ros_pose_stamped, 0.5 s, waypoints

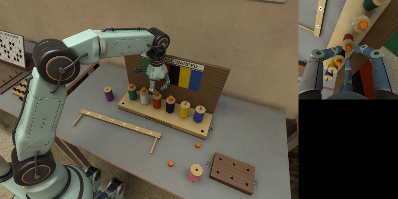R 469 -248 179, 0 1 -100, 100 0 0, 35, tips 0 -26 147, 22 13 147, -22 13 147. Base. Camera -62 -487 753, 59 31 -75, 43 -90 -4
pose: {position: {x: 0.4687, y: -0.2478, z: 0.1791}, orientation: {x: -0.707, y: -0.707, z: -0.002, w: 0.005}}
gripper: {position: 0.0351}
thumb: {thumb_x: 0.0000, thumb_y: -0.0257, thumb_z: 0.1465}
index: {index_x: 0.0222, index_y: 0.0125, index_z: 0.1467}
middle: {middle_x: -0.0221, middle_y: 0.0127, middle_z: 0.1468}
base: {forward: 0.0000, left: 0.0000, turn_left: 0.000}

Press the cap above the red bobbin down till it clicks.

pose: {position: {x: 0.4695, y: -0.2472, z: 0.1748}, orientation: {x: -0.707, y: -0.708, z: -0.002, w: 0.005}}
gripper: {position: 0.0159}
thumb: {thumb_x: 0.0000, thumb_y: -0.0160, thumb_z: 0.1465}
index: {index_x: 0.0130, index_y: 0.0077, index_z: 0.1468}
middle: {middle_x: -0.0128, middle_y: 0.0072, middle_z: 0.1469}
